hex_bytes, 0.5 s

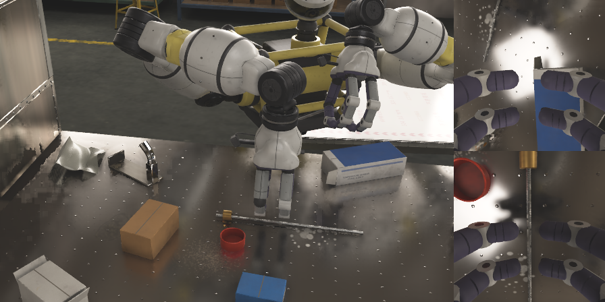R 130 823 1142, 0 100 0, 16 0 99, 26, tips 29 -26 210, 29 25 210, -29 25 210, -29 -25 210. L 344 724 1370, -15 85 -50, -18 48 86, 28, tips 29 27 210, 29 -27 210, -29 -27 210, -29 26 210. Camera 1938, 1 50 87, 100 -1 0

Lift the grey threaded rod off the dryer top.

7ED7FBA55800800800DFC800800800800800800800800800800800800800801800800800800DC9800800800800800800800800800800800800
